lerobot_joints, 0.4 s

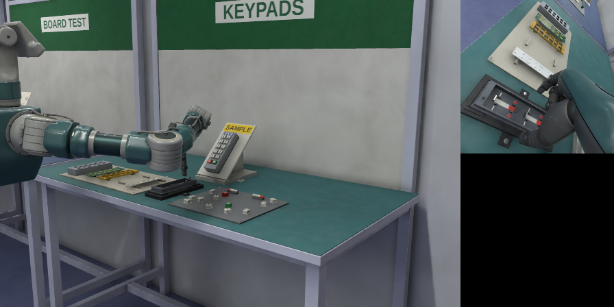R joints 78 57 -69 89 114 -80 -58, 532 -202 900, 0 -1 -100, 4 100 -1, 50, tips 15 2 125, 15 91 125, 6 43 74, -10 40 66, -22 39 60. Torso joints 579. Base. Camera -648 -1428 1300, 76 63 -20, 64 -77 0
{"j1.pos": 77.5, "j2.pos": 57.3, "j3.pos": -69.0, "j4.pos": 88.9, "j5.pos": 113.6, "j6.pos": -80.5, "j7.pos": -57.8, "grip.pos": 52, "thumb_x.pos": 15.3, "thumb_y.pos": 2.0, "thumb_z.pos": 124.6, "index_x.pos": 15.0, "index_y.pos": 91.0, "index_z.pos": 125.2, "middle_x.pos": 5.9, "middle_y.pos": 43.2, "middle_z.pos": 74.5, "ring_x.pos": -9.9, "ring_y.pos": 40.0, "ring_z.pos": 66.0, "little_x.pos": -21.5, "little_y.pos": 38.7, "little_z.pos": 59.9, "t1.pos": 578.6, "forward.pos": 0.0, "left.pos": 0.0, "turn_left.pos": 0.0}

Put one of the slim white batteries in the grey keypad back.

{"j1.pos": 79.5, "j2.pos": 60.8, "j3.pos": -70.2, "j4.pos": 87.0, "j5.pos": 111.1, "j6.pos": -75.8, "j7.pos": -49.1, "grip.pos": 27, "thumb_x.pos": 15.2, "thumb_y.pos": 18.4, "thumb_z.pos": 124.7, "index_x.pos": 15.0, "index_y.pos": 71.3, "index_z.pos": 125.4, "middle_x.pos": 5.9, "middle_y.pos": 42.7, "middle_z.pos": 74.8, "ring_x.pos": -10.0, "ring_y.pos": 40.0, "ring_z.pos": 65.9, "little_x.pos": -21.3, "little_y.pos": 38.7, "little_z.pos": 60.0, "t1.pos": 577.8, "forward.pos": 0.0, "left.pos": 0.0, "turn_left.pos": 0.0}
